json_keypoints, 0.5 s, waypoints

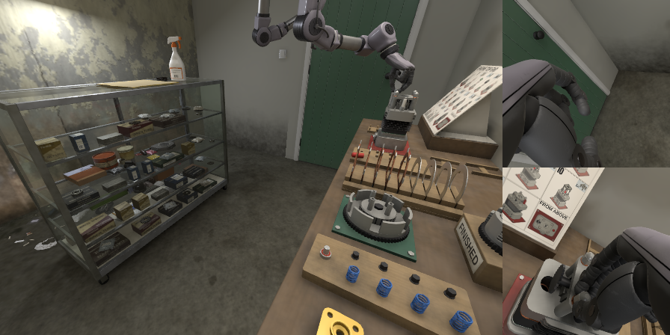R 403 -320 1035, 0 0 -100, 50 -86 0, 6, tips 14 36 124, 21 57 125, 5 55 125, -12 42 56, -28 39 51. L 430 315 1196, 0 0 -100, -100 0 0, 13, tips 15 -27 109, 23 -66 110, 5 -43 74, -11 -40 66, -27 -37 59. Base. Camera -475 -995 1143, 30 84 -46, 94 -33 1
{"right": {"points": [403.0, -319.8, 1155.1, 396.8, -309.1, 1035.1, 409.7, -331.2, 1035.2], "thumb": [14.2, 35.7, 123.8], "index": [21.3, 57.4, 125.5], "middle": [5.0, 55.1, 125.3], "ring": [-11.7, 42.4, 55.9], "little": [-27.6, 39.5, 51.2]}, "left": {"points": [430.5, 315.4, 1316.2, 413.7, 315.2, 1196.3, 446.7, 315.3, 1196.2], "thumb": [15.3, -26.8, 108.6], "index": [22.7, -66.4, 109.7], "middle": [5.0, -43.1, 73.8], "ring": [-11.3, -40.0, 65.7], "little": [-27.0, -37.5, 59.3]}, "base": [0.0, 0.0, 0.000]}

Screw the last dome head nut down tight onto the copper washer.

{"right": {"points": [403.6, -320.2, 1155.1, 396.3, -308.4, 1035.0, 412.0, -332.6, 1035.1], "thumb": [14.3, 34.6, 123.8], "index": [21.4, 59.6, 125.7], "middle": [5.0, 57.2, 125.6], "ring": [-11.5, 41.5, 56.3], "little": [-27.3, 39.2, 52.0]}, "left": {"points": [430.9, 315.6, 1316.0, 414.0, 315.4, 1196.1, 447.2, 315.5, 1196.0], "thumb": [15.5, -27.2, 108.1], "index": [22.9, -66.4, 109.7], "middle": [5.0, -43.3, 73.6], "ring": [-11.5, -40.1, 65.4], "little": [-27.1, -37.8, 58.9]}, "base": [-0.1, -0.3, 0.000]}
